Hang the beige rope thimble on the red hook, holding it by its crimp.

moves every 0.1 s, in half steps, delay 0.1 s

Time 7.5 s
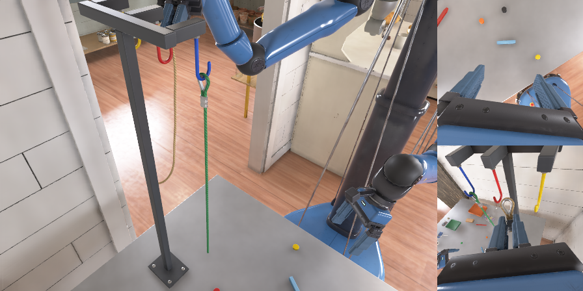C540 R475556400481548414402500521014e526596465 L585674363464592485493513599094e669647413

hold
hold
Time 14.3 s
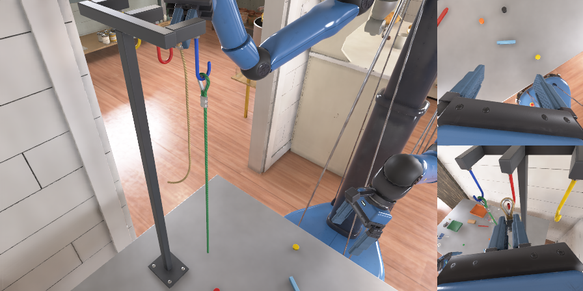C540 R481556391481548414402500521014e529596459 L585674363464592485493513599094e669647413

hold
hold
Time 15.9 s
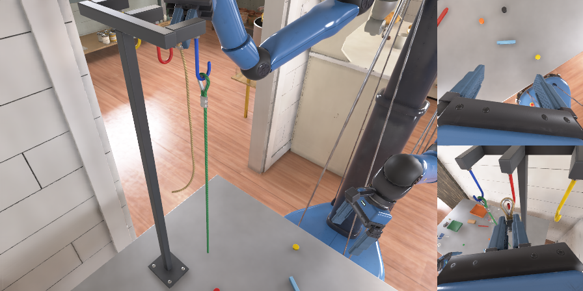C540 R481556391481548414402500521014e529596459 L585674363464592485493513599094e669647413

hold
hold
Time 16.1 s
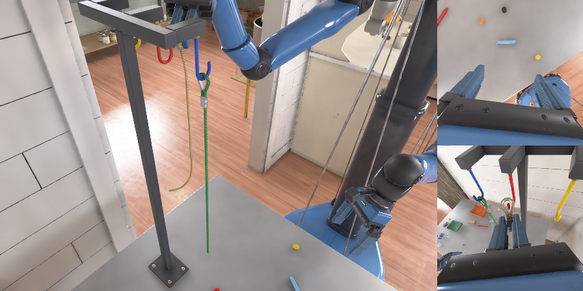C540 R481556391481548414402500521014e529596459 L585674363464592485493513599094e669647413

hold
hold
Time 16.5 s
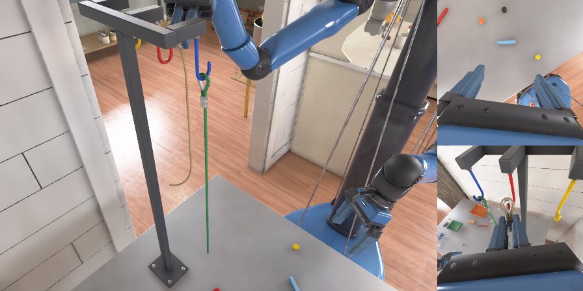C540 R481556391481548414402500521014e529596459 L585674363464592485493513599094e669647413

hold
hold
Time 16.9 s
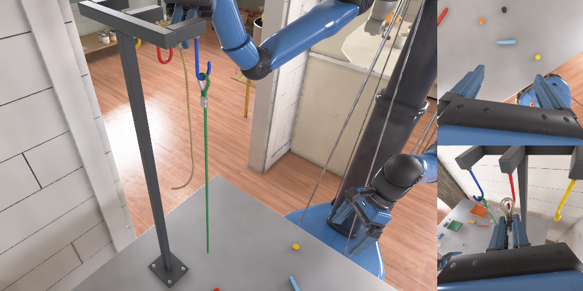C540 R481556391481548414402500521014e529596459 L585674363464592485493513599094e669647413

hold
hold
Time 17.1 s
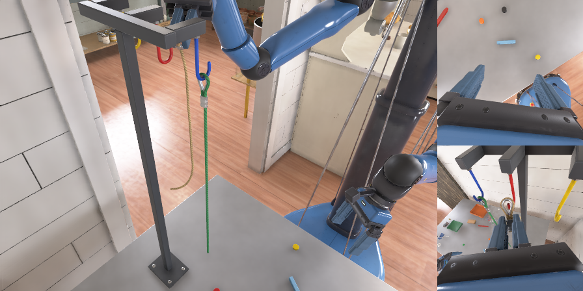C540 R481556391481548414402500521014e529596459 L585674363464592485493513599094e669647413

hold
R499500493
R497500486
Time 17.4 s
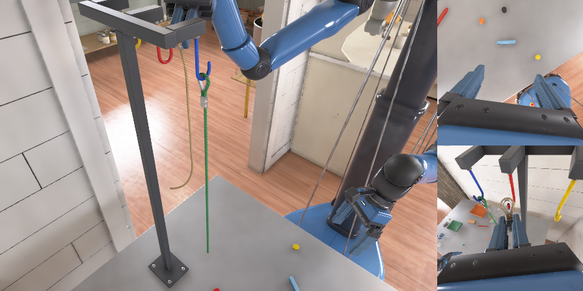C540 R481556391481548414402500521014e529596459 L585674363464592485493513599094e669647413

R497506486
R497510490
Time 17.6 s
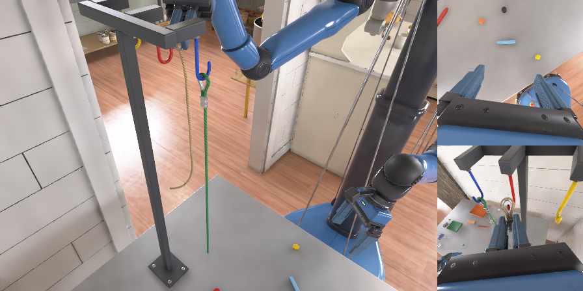C540 R481556390481548414402500521014e529596458 L585674363464592485493513599094e669647413

R500514496
R500516500
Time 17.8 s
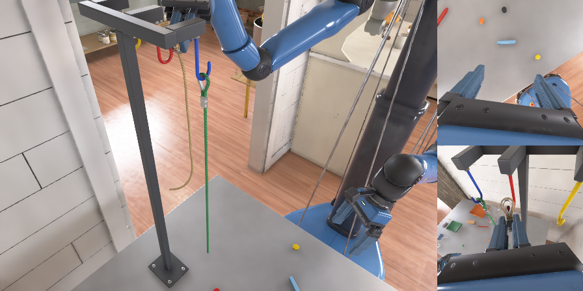C540 R480557388481548414402500521014e530597458 L585674363464592485493513599094e669647413

R500518500497500501500
R500520500493502501500
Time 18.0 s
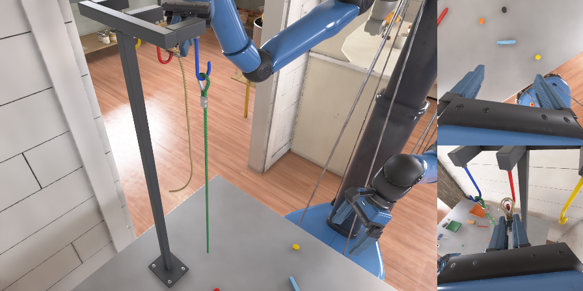C540 R480559388481548414402500521014e530598458 L585674363464592485493513599094e669647413

R500520496483508506500
R497518492472512510500
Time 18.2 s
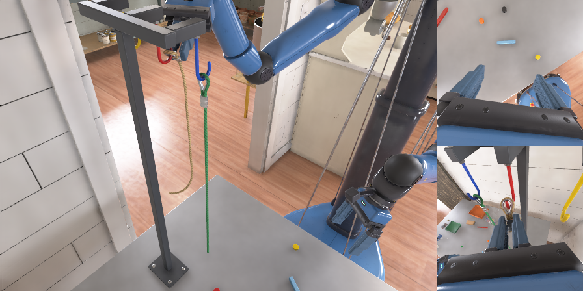C540 R480561388481546413402500522014e531601459 L585674363464592485493513599094e669647413

R497516490467512513500
R499512491467514513500
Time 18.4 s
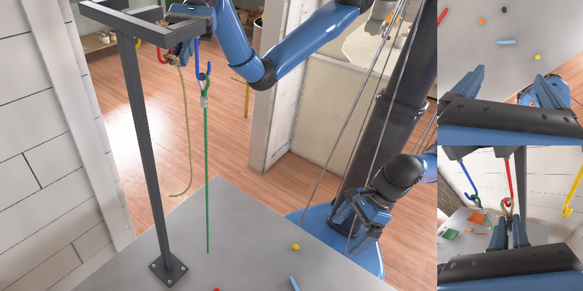C540 R480564387475537410404499526014e535608460 L585674363464592485493513599094e669647413

R499510491467514513500
R497510490467514513500
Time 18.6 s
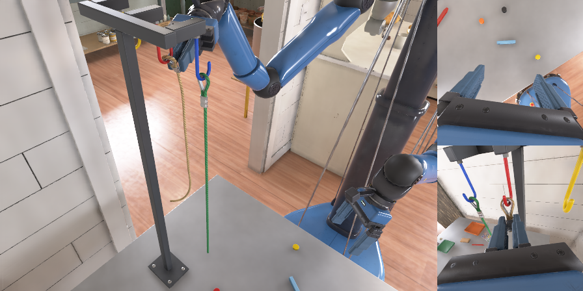C540 R479565386469524408405498531014e540615462 L585674363464592485493513599094e669647413

R496510488467514513500
R496508488467514513500
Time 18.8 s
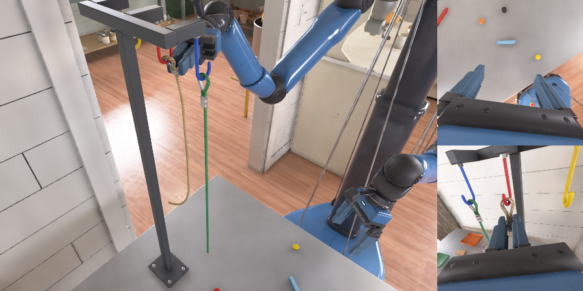C540 R479566385463511408407497537014e546621464 L585674363464592485493513599094e669647413

R496508490467514513500
R498506488469512513500
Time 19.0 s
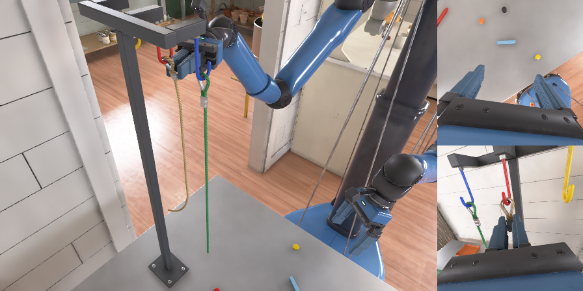C540 R479567384458498409409498542014e551626465 L585674363464592485493513599094e669647413

R497504490474510511500
R499504493479508509500
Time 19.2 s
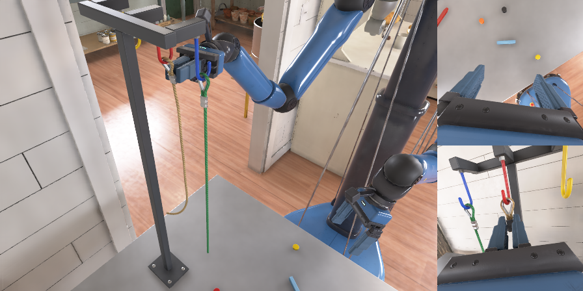C540 R478568383455485412411499546014e556630465 L585674363464592485493513599094e669647413

R499502497488506504500
hold
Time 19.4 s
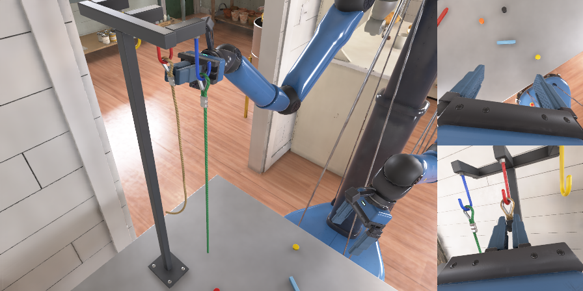C540 R478568382453476415413500549014e559632466 L585674363464592485493513599094e669647413

R500500500
hold
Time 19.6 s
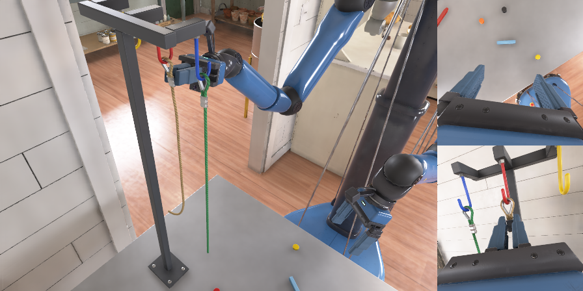C540 R478568382451474416413501550014e559632466 L585674363464592485493513599094e669647413

hold
hold
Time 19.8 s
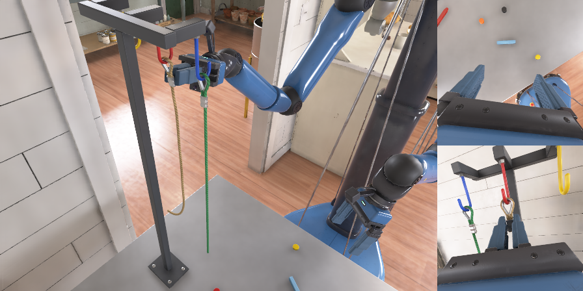C540 R478568382452474416413500550014e559632466 L585674363464592485493513599094e669647413

hold
hold
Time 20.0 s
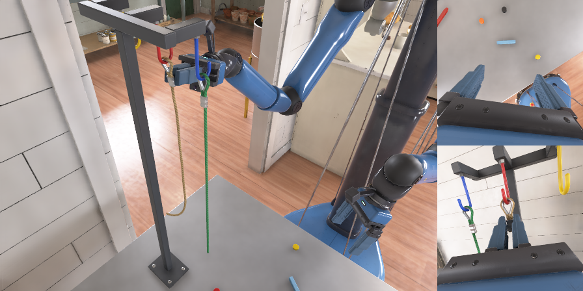C540 R478568382452474416413500550014e559632466 L585674363464592485493513599094e669647413

hold
hold
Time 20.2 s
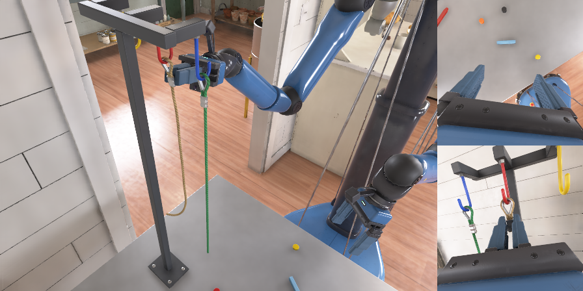C540 R478568382452474416413500550014e559632466 L585674363464592485493513599094e669647413

hold
hold
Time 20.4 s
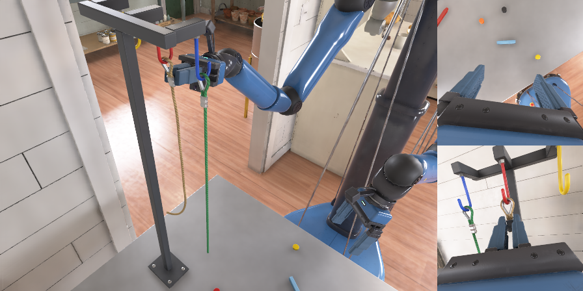C540 R478568382452474416413500550014e559632466 L585674363464592485493513599094e669647413

hold
R500500500500500500540
R500500500500500500540
R500500500500500500540
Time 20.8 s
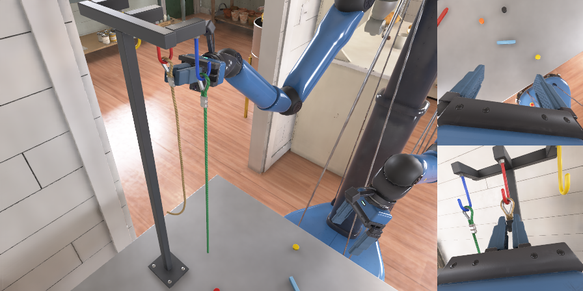C540 R478568382452474416413500550014e559632466 L585674363464592485493513599094e669647413

R500500500500500500540
R500498500500500500529
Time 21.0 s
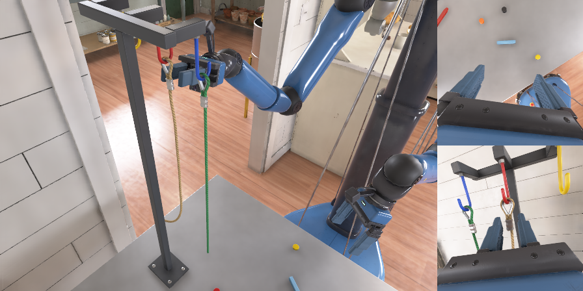C540 R478569382452474416413500550038e559632466 L585674363464592485493513599094e669647413

hold
hold
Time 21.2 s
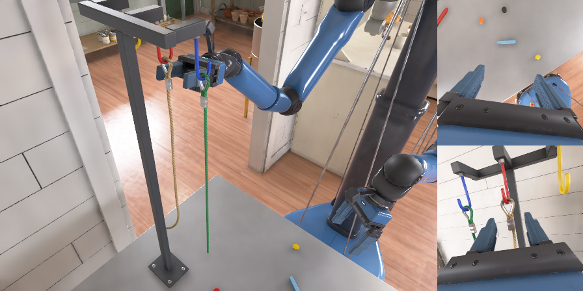C540 R478568382452474416413500550054e559632466 L585674363464592485493513599094e669647413

hold
hold
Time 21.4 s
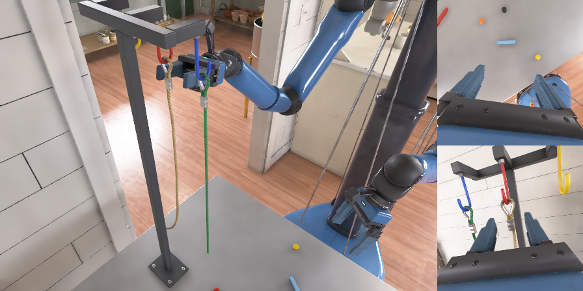C540 R478568382452474416413500550060e559632466 L585674363464592485493513599094e669647413

hold
R507500509
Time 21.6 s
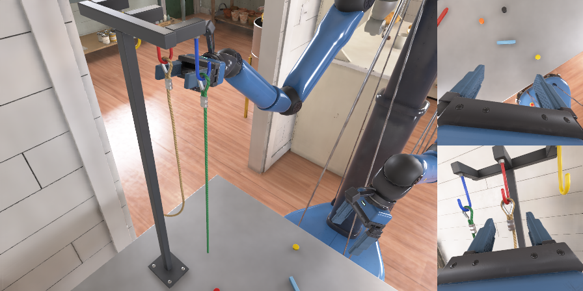C540 R478568382452474416413500550060e559632466 L585674363464592485493513599094e669647413

R516500526
R527502541
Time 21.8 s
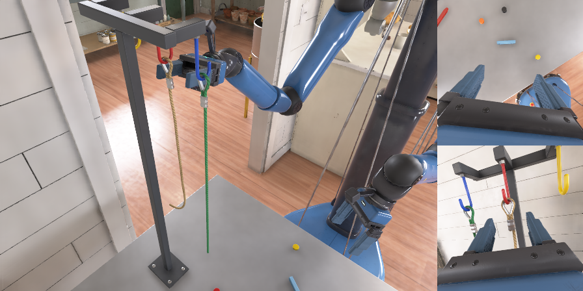C540 R479568383452474416413500550060e560633466 L585674363464592485493513599094e669647413

R539506552
R550512559
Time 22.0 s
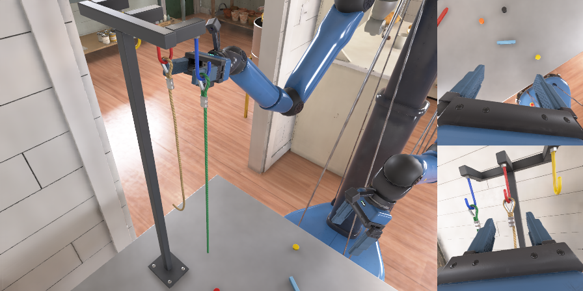C540 R482569388451474416413500550060e562635469 L585674363464592485493513599094e669647413

R560518559
R564522556
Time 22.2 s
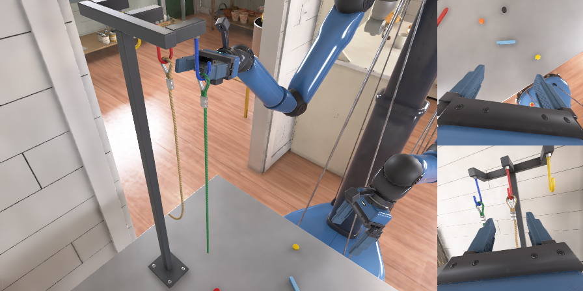C540 R490571396451475416414500550060e570640475 L585674363464592485493513599094e669647413

R563522553
R554518543
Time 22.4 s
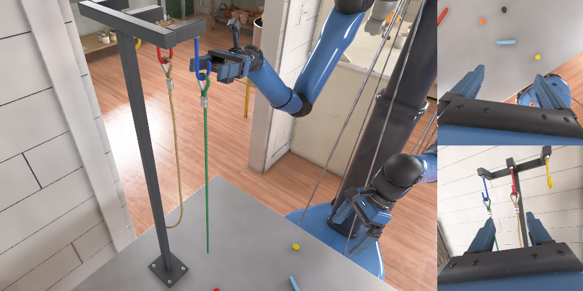C540 R495573401451474416414500550060e573642477 L585674363464592485493513599094e669647413

R537514530
R520508519
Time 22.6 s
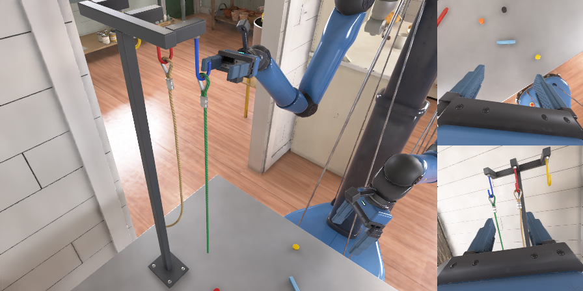C540 R501575405451474416414500550060e579645481 L585674363463592485493513599094e669647413

R508504507
hold
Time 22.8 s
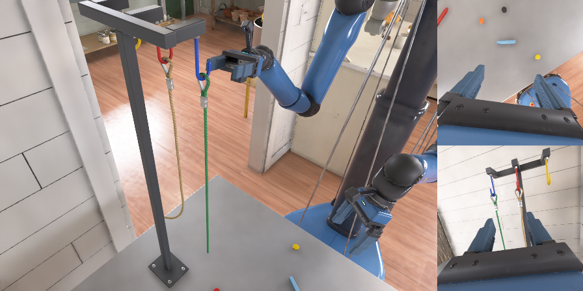C540 R502576407451474416413500550060e582646483 L585674363463592485493513599094e669647413

hold
hold
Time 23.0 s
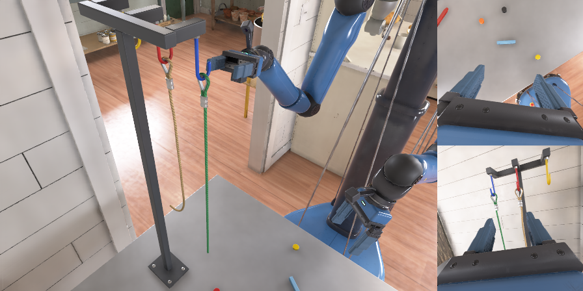C540 R502576407452474416413500550060e582646483 L585674363464592485493513599094e669647413

hold
hold
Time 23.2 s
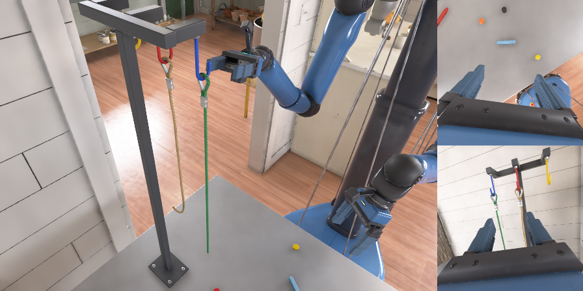C540 R502576407452474416413500550060e582646483 L585674363464592485493513599094e669647413

hold
hold
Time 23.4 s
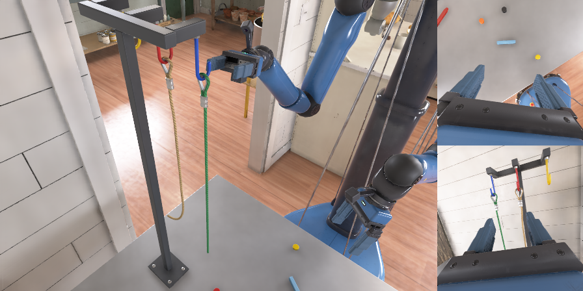C540 R502576407452474416413500550060e582646483 L585674363463592485493513599094e669647413

hold
hold
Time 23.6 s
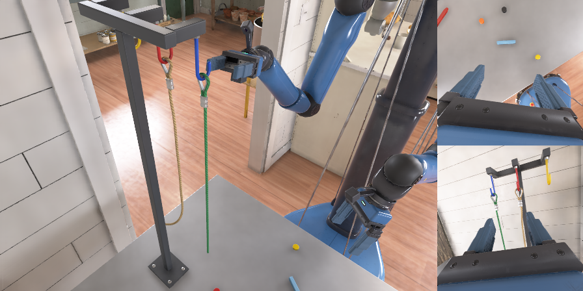C540 R502576407452474416413500550060e582646483 L585674363464592485493513599094e669647413

hold
hold
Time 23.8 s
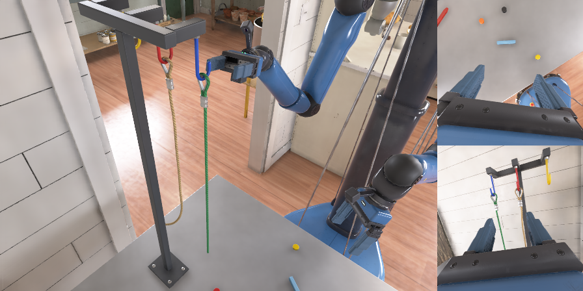C540 R502576407452474416413500550060e582646483 L585674363464592485493513599094e669647413

hold
hold
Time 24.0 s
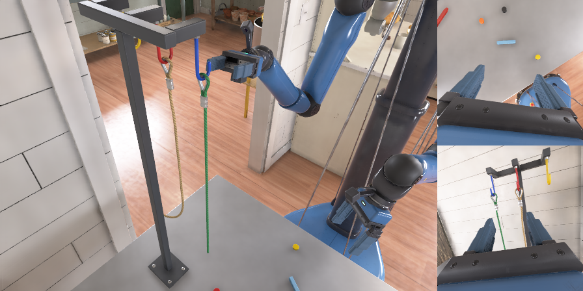C540 R502576407452474416413500550060e582646483 L585674363464592485493513599094e669647413

hold
hold
